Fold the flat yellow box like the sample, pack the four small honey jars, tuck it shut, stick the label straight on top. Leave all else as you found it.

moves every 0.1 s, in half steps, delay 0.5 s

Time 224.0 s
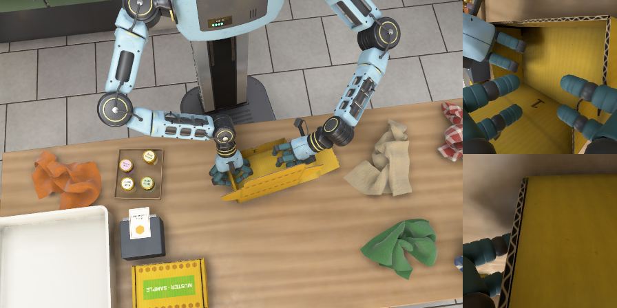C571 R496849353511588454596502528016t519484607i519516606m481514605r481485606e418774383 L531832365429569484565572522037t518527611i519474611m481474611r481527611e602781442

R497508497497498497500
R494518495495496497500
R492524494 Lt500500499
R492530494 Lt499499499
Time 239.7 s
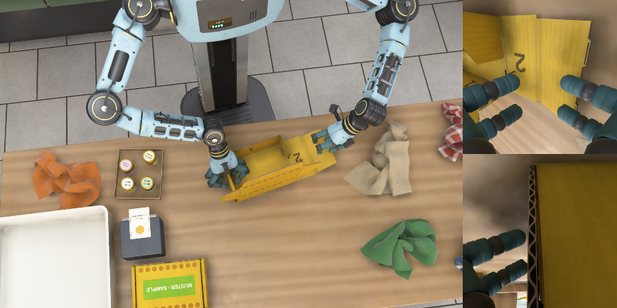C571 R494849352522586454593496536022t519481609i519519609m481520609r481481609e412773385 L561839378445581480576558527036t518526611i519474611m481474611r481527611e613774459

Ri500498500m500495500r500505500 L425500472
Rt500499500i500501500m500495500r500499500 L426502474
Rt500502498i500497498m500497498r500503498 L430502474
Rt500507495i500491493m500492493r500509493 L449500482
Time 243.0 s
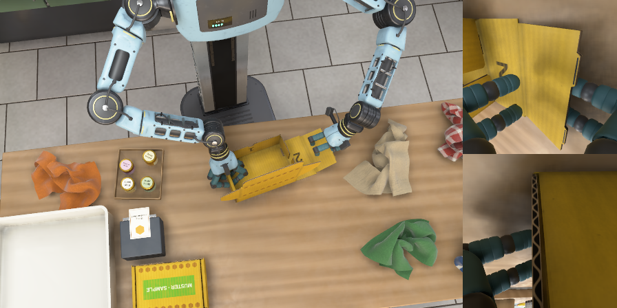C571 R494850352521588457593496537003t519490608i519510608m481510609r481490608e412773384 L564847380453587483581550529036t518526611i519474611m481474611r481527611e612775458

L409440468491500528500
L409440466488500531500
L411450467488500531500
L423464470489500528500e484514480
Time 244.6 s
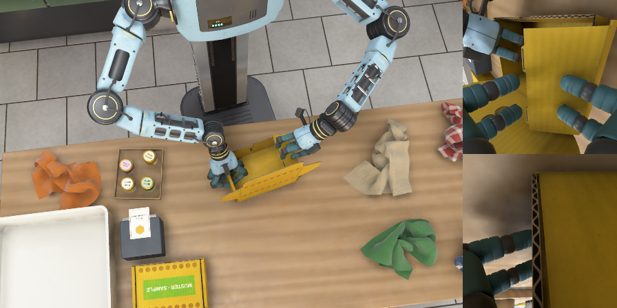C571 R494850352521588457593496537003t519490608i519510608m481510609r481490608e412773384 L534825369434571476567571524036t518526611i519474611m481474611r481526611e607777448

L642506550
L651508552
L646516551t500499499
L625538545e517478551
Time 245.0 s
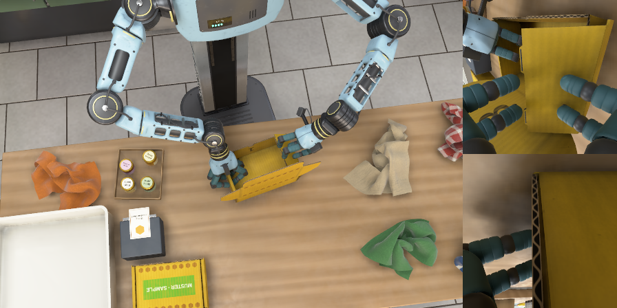C571 R494850352521588457593496537003t519490608i519510608m481510609r481490608e412773384 L539825370434571476567571524036t519527611i519474611m481474611r481526611e609776451

L597564534
L546580516t499500500
L496580499
L447552482499500502500
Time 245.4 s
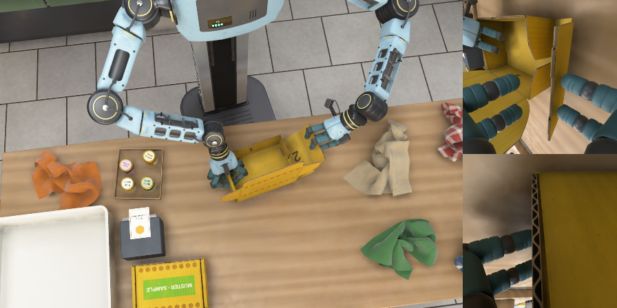C571 R494850352521588457593496537003t519490608i519510608m481510609r481490608e412773384 L562826378433571476567571524037t519527611i519474611m481474611r481526611e615772464

L417518472497498505500
L400488464496498514500
L391472463493500521500
L391470461490500524500e478528467
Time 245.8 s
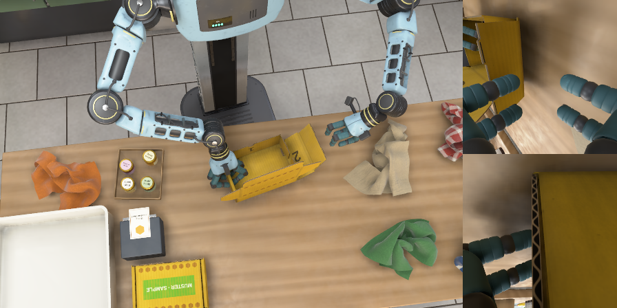C571 R494850352521588457593496537003t519490608i519510608m481510609r481490608e412773384 L572837382433570477566571523036t519526611i519474611m481474611r481526611e615773467

L393474462490500524500e475528465
L403482466496500514500
L414490469500500500500
L431498478509500474500
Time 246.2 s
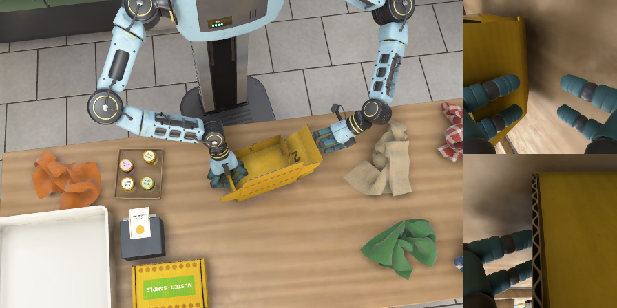C571 R494850352521588457593496537003t519490608i519510608m481510609r481490608e412773384 L558838377429566475562576522036t518526611i519474611m481474611r481526611e612778462

L450504485517500451500
L470510490523500435500
L483518492524500424500t500497498i500503498m500504499r500497498
L493528496518496418500
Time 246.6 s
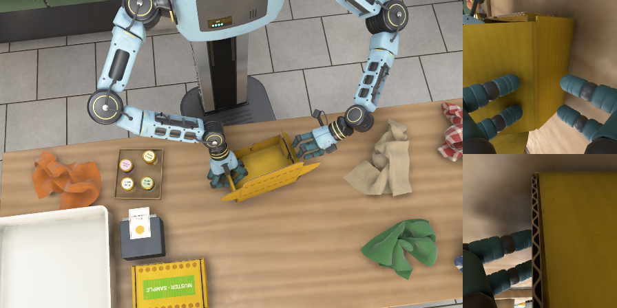C571 R494850352521588457593496537003t519490608i519510608m481510609r481490608e412773384 L543834371423558473555581520036t518526611i519474611m481474610r481526611e608782456

L498538499508494414500t500497499i500503499m500504500r500496499
L502544499495492418500t500495500i500505500m500499501r500495500
L504546499483492426500t500499500i500501500m500501500r500499500e457492444
L506540500473492437500t500499499i500502499m500503499r500498499
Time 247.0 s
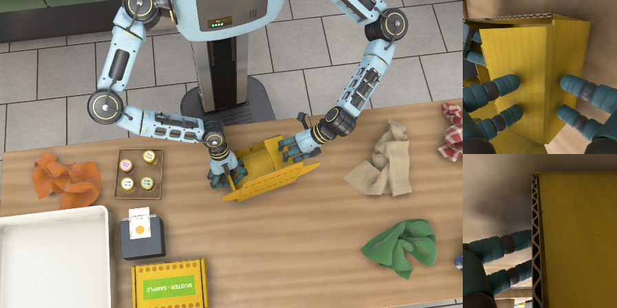C571 R494850352521588457593496537003t519490608i519510608m481510609r481490608e412773384 L536836370444580481576560527035t518526610i519474610m481475610r481526610e605777445

L506532500468492449500t500499498i500503498m500505497r500497497
L511522501465492460500t500498498i500504498m500505497r500496497
L511514501466494470500t500496498i500506498m500506497r500494497
L510508499471496477500t500496499
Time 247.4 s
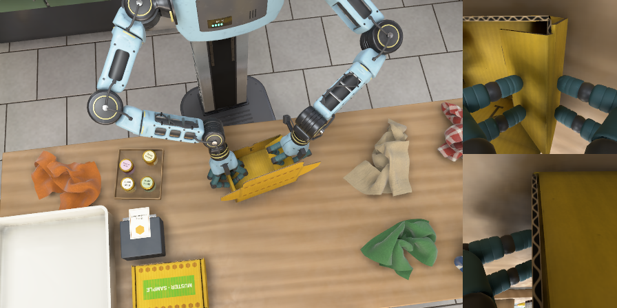C571 R494850352521588457593496537003t519490608i519510608m481510609r481490608e412773384 L537843370484597480593521530027t518521609i519478609m481477609r481522609e599774433

L512508499476496482500i500505499m500504499r500496499
L512510499483496486500i500504500
Lm500501500
hold
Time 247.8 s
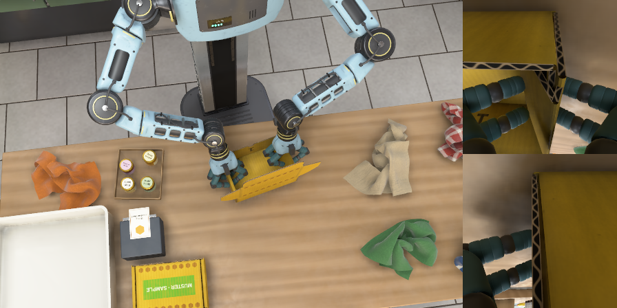C571 R494850352521588457593496537003t519490608i519510608m481510609r481490608e412773384 L539847369509593463595504532023t518520607i519481606m481483607r481519607e595775430

hold
hold
R500500500500500500500 L500500500500500500500
hold
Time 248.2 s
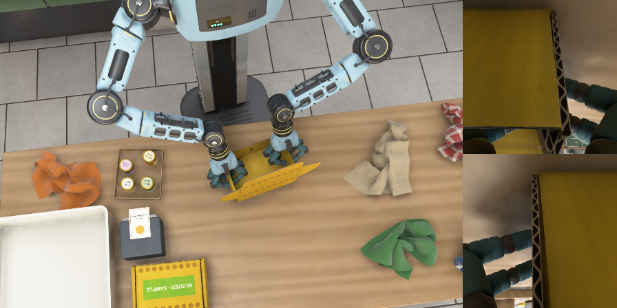C571 R494850352521588457593496537003t519490608i519510608m481510609r481490608e413773384 L540847369516587454594500534018t518517607i519483605m481486606r481516606e594777430

hold
hold
hold
L507510504501500498500
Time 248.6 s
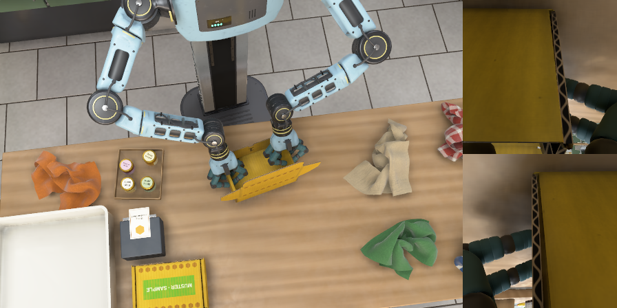C571 R494850353521588458593496537003t519490608i519510608m481510609r481490608e413773384 L540847369517587453594500534018t518517607i519483605m481486606r481516606e594777430

L512518505501500496500
L514524504
L511530503
L509534504
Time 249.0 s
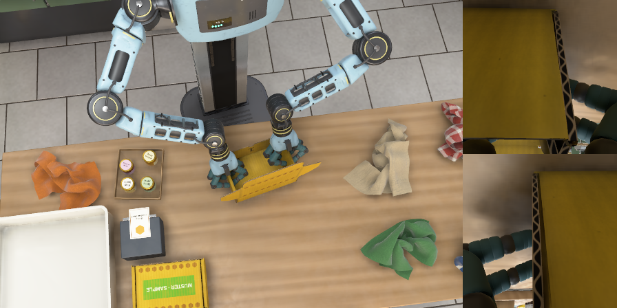C571 R494850352521588458593496537003t519490608i519510608m481510608r481490608e413773384 L540847369517587453594500534017t518517607i519484606m481486606r481516607e594777430

L511534503t500497500i500504500m500503500r500497500
R504500499500500500500 L504500499498500501500
R504500499 L504496499r500496500
Lt500497499i500504499m500503499r500496499
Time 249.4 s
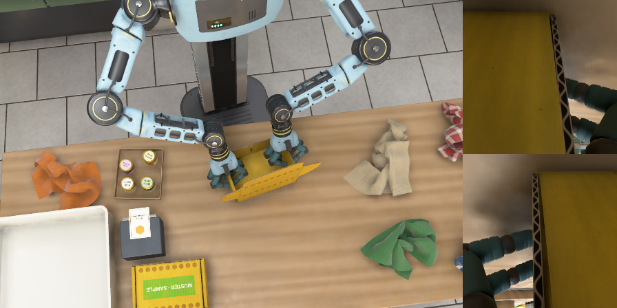C571 R494850353521588458593496537003t519490608i519510608m481510609r481490608e413773384 L540848369518587454594499535017t518517607i519484605m481486606r481516606e594777430

Lm500503499r500496498
Lt500497499r500495498
Li500503499
L501504502
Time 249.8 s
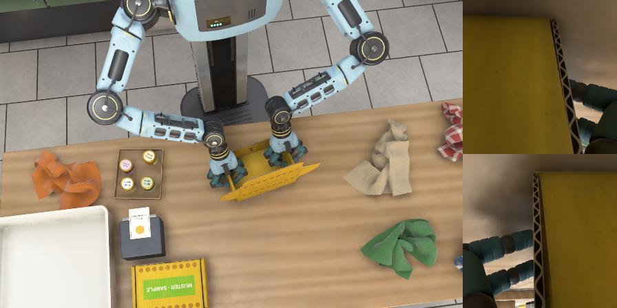C571 R494850353520589458593496536003t519490608i519510608m481510608r481490608e413773384 L540849369519588457593498536013t518515607i519486606m481488606r481515607e593777430

L503514503496504499500
L506524505494504500500
L506530505494504500500
L506532505
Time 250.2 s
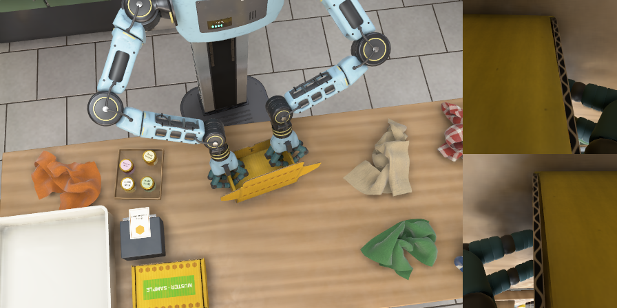C571 R495850352521588458593496537003t519490608i519510608m481510608r481490608e413773384 L541848369519587455594498535011t518515608i519487607m481489606r481514607e594777430

L507532504
hold
L507530504
hold
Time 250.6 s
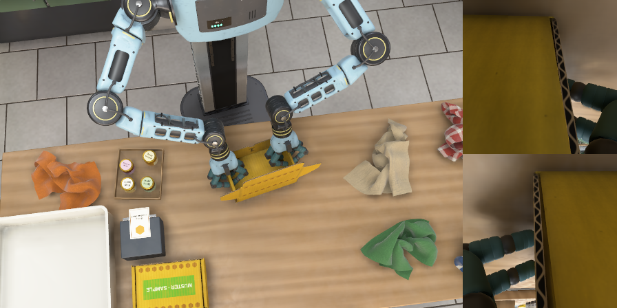C571 R494850353521588458593496536003t519490608i519510608m481510608r481490608e413772384 L540849369519587454594498535010t518514608i519488606m481489606r481514607e594778430

hold
Ri500486488m500487489r500513489
L507526504t500496498i500504498m500504498r500494497
L507518504t500492494i500510493m500510493r500488491
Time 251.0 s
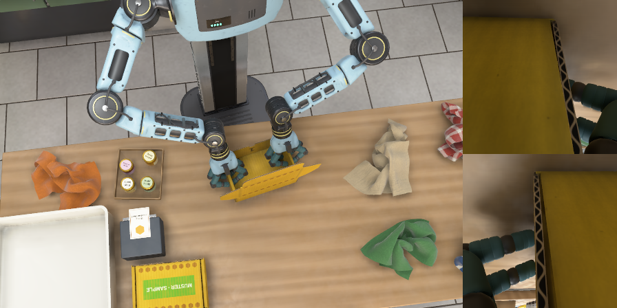C571 R494850353520589458593496536003t519490608i519510608m481510608r481490608e413773384 L540849369519588456594498535009t518514607i519489606m481490606r481514607e593778430

L507510504t500490492i500512490m500512490r500485488
L507504502i500510492m500511491
L505500503t500489493i500510492m500511491r500484488
hold
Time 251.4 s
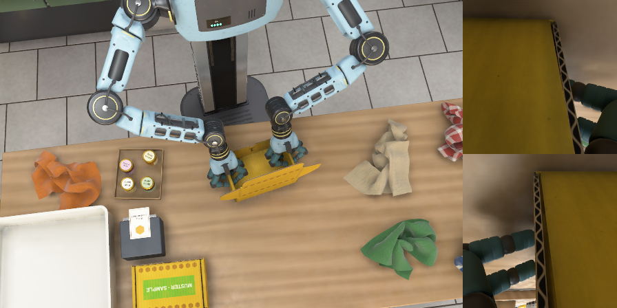C571 R494850353520589458593496536003t519490608i519510608m481510608r481490608e413773384 L540849369519588457594497535009t518514607i519489606m481490606r481513607e593778430

hold
Lm500512490
hold
hold
